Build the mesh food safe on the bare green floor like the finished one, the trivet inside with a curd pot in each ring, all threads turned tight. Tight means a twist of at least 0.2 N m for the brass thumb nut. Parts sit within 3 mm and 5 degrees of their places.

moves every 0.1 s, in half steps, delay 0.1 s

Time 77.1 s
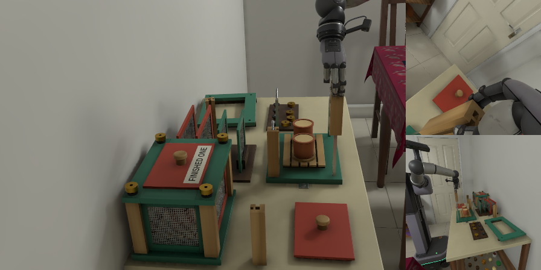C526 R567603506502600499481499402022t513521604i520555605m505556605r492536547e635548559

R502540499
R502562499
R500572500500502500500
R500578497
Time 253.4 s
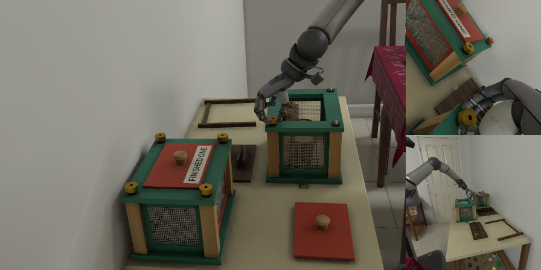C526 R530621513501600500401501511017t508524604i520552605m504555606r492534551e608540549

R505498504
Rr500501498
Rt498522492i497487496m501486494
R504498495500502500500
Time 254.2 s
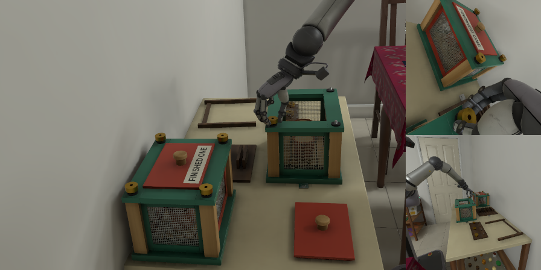C526 R530621513500600499403500477017t516524604i520553605m506554606r492536547e606541559

Rt496522492i498488495r500501500
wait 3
Rt495522491m499487494
hold
hold
Rt497521492i499490496
Rt498510498i499495499m500494498
Rt500499500i500501500m501500500
Rt500499500i500502500m500502500
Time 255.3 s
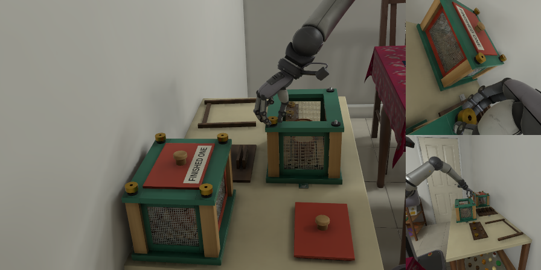C526 R530621513501600500403500477019t515522604i520553605m504555606r492537547e606541559

Rt500498500i500502500m500503500
Rt500497500i500503500m500504500
Rt499495500i500506500m500506500r500499502
Rt498496500r500498505
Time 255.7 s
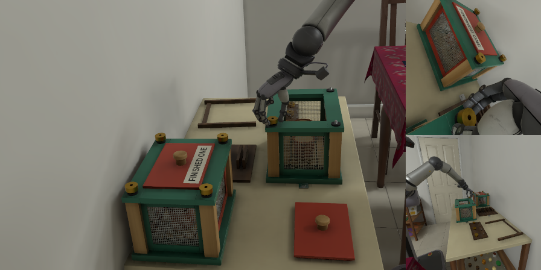C526 R530621513501600499403500477025t515520604i520556605m505558606r492537547e606542559

Rt498498500i500504500r500498505
Rm501500499r500499505
Rr500499504
hold
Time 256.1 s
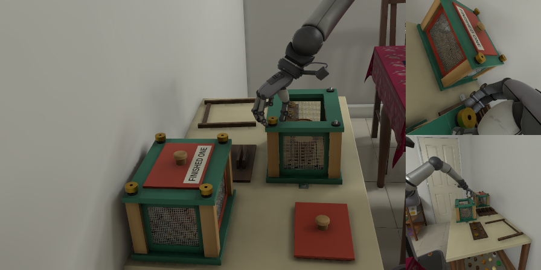C526 R530621513501600499403500477032t513517604i520561605m505561605r492534554e606542559

hold
R504498499501498502500r500500501
R504496499t500507499i500497499m500497499r500501500
R504496499501498502500t499503500i500497500m500497500r500500501
Rt500504501i500496501m500496501
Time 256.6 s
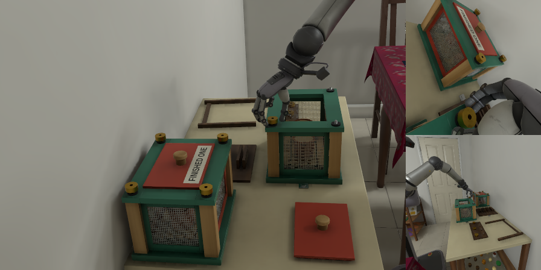C526 R530621513500600500403500476028t513520604i520560605m506560604r492534555e606541559

Rt500502501i500497501m500497501
Rt500504500i500495500m500495500
Rt500505500i500494500m500500499
Rt500501500i500494500m500501500
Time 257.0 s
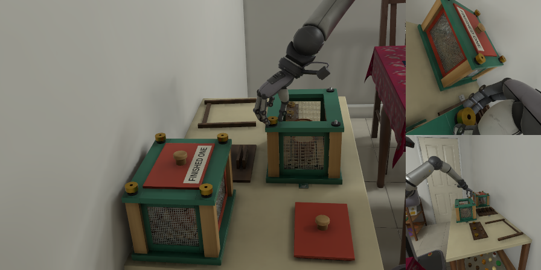C526 R530621513500600500403500476021t513522605i520556606m506557606r492534556e606541559

Rt501512497i499495498m499493498r500500499
Rt502521492i498490496m499488496r500500497
hold
Rt502522491i498489496m500488495r500500497
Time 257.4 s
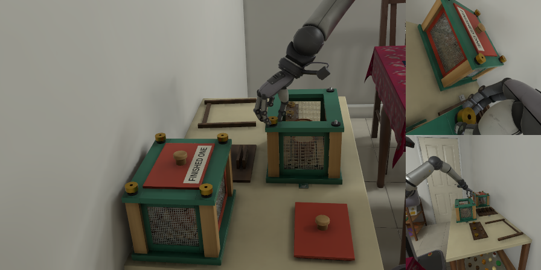C526 R531621513500600500403500476018t513524604i520554605m505556605r492534554e606541559

Rr500500498
R502498499500502500500r500500498
R502498499500512500500r500500498
R502498499500526500500
R502498499500540500500m500489496r500500498
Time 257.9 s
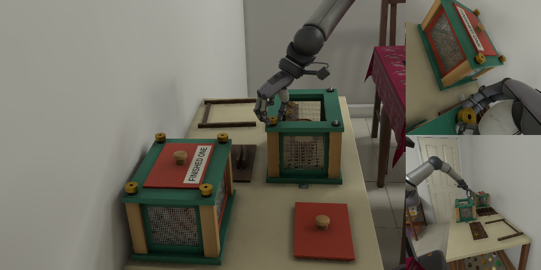C526 R531621513500600500402500479018t512524604i520554605m505556605r492534551e607540556

R502498499501546502500t504523491i498489496m500488495r500500498
R502498499501550502500t506526489i498487495m499486494r500501498
R503498500500550500500t507529487i498486495m499484493
R501498502500546500500t506530486m499483492r500501499
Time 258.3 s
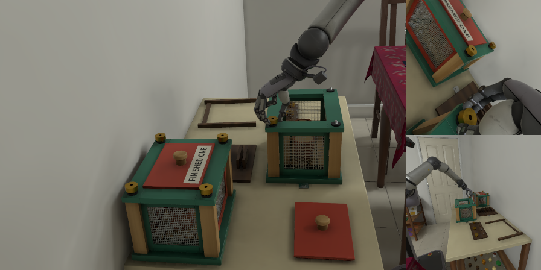C526 R530621512500600500400500506016t512525604i520552604m505557605r492534548e610540546

R502498503500542500500m499482492r500501499
R502498503500536500500e502512476
R504498505500532500500e496512488
R504498505500530500500t510529487r500501499
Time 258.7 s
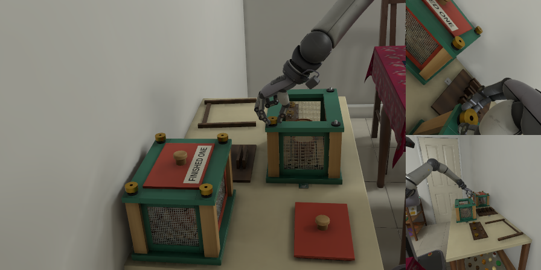C526 R530621512500600500404500527015t509526603i521550604m506557605r492535547e610541541

R505498506502526499500e492512496
R505496506502518499500t512529486i497490496m498480491e494508499
hold
hold
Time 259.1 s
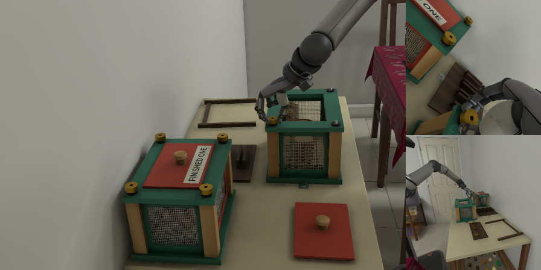C526 R530621512500600500409500541015t508526603i520550604m506558605r492536547e609543540

hold
R504496502500500500500
hold
Rt511529486
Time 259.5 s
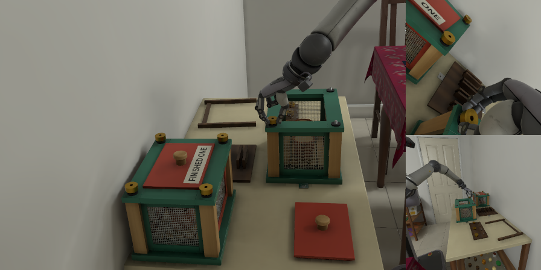C526 R530621512500600500409500542015t510526603i520551604m504558605r492536547e609543540

Rt508529487i498487495m501478490
R508498507t498517493i498488495m501477489
Rt495512495m499483493
Rt495513493i498488495m497483493
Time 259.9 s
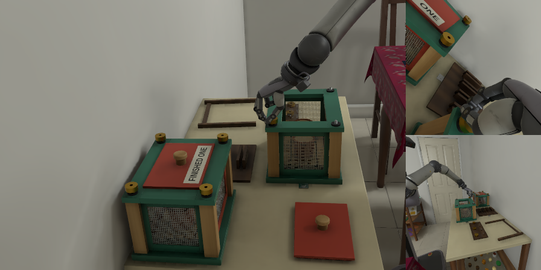C526 R529621512499600500409499542000t522543598i519547604m506554605r492536547e609544540

Rt495512492m499482492
Rt497510493i499488496m500482492
Rt495499498i500496498m500489495r500499503
Rt492482504i501508501m500501498r500498506
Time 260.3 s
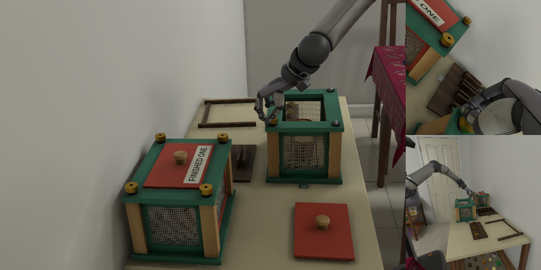C526 R529621512499600500409499542000t522544598i518548604m505554606r492536547e609544540

Rt491473506i501515502m499507500r500499506
Rt490471507m500508500r500499505
Rt488470506m500506500r500499504
Rt491481502i500502500m500503500
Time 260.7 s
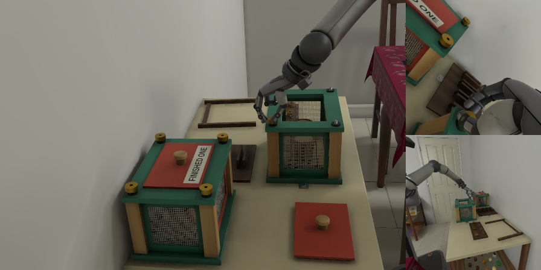C526 R531621512499600500409499542028t515521603i519562606m506562605r492534554e609543540

Rt498497501
R500492500t502502500i500502499m500501500
R505470506t503504500
R508454524500498500500t502503500i500501499
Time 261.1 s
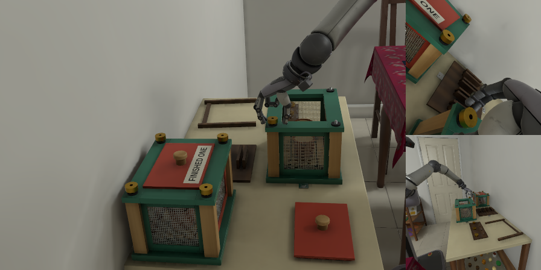C526 R530621513500600500409500542038t512513604i519563606m506563605r492534556e610543540

R518458562500490500500
R526474596500484500500
R532488620500478500500
R535492627500476500500e533446591
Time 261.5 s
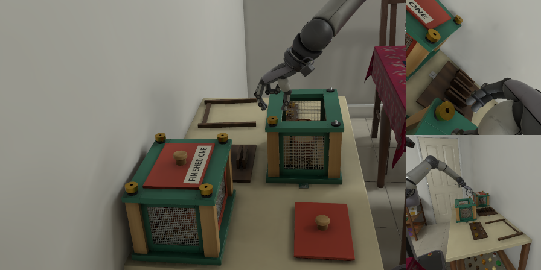C526 R533615524500600500407499537036t513515604i519564605m506564605r492534556e614533550

R536494629500476500500e533454596
R536494629502476499500e534464600
R536496629502476499500e535472601
R535496627502476499500
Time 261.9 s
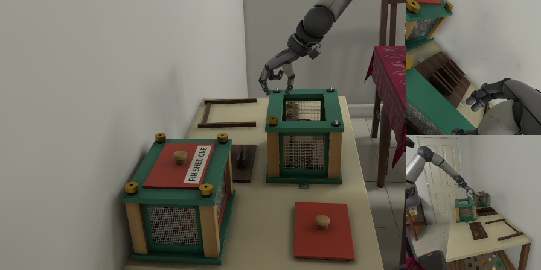C526 R539614543499600500403499524036t513515604i519564605m506564605r492534556e619527562

R535496627500476500500
R535494627500476500500
R535494627500476500500
R535494627500476500500e561542658
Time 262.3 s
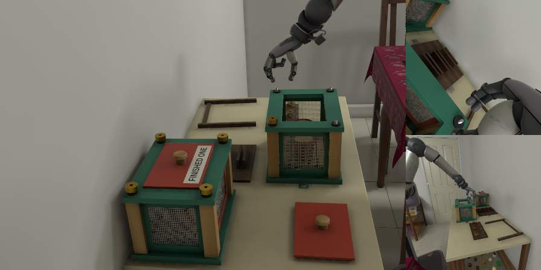C526 R545613566499600500400499510036t513515604i519564605m506564605r492534556e626525581

R535496627502476499500e569562661
R535502624502476499500
R532516614502478499500
R529534599500478500500e543556573
